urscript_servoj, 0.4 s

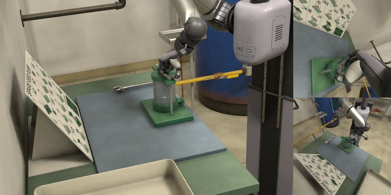R joints 134 12 53 105 108 92 -34, 447 -51 171, 0 0 -100, 29 -96 0, 6, tips 14 26 90, 15 51 91, 5 38 53, -8 36 47. Torso joints 778. Base. Camera 1228 890 658, -53 -74 -41, -79 61 -8
servoj([2.3338, 0.2149, 0.9248, 1.8314, 1.8839, 1.5976, -0.5890])
rq_move(235)
set_thumb([0.014, 0.026, 0.090])
set_index([0.015, 0.051, 0.091])
set_middle([0.005, 0.038, 0.053])
set_ring([-0.008, 0.036, 0.047])
set_torso([0.778])
set_base([0.000, 0.000, 0.0000])

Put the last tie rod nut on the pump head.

servoj([2.3221, 0.1975, 0.9206, 1.7923, 1.9229, 1.6222, -0.5471])
rq_move(255)
set_thumb([0.015, 0.028, 0.090])
set_index([0.016, 0.049, 0.091])
set_base([0.000, 0.000, 0.0003])
